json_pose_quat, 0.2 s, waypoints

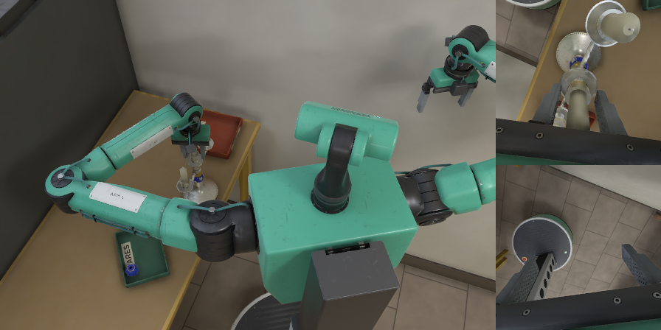R 354 -415 1231, 0 0 -100, 0 -100 0, 110. L 475 275 1016, 1 -1 -100, 23 97 0, 45. Base. Camera -460 257 2207, 58 -9 -81, -17 -98 -1
{"right": {"position": [0.354, -0.415, 1.231], "rotation": [0.001, -1.000, 0.000, 0.001], "gripper": 0.110}, "left": {"position": [0.475, 0.275, 1.016], "rotation": [0.006, 0.117, 0.993, -0.002], "gripper": 0.045}, "base": [0.000, 0.000, 0.000]}

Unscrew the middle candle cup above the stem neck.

{"left": {"position": [0.474, 0.274, 1.016], "gripper": 0.005}}
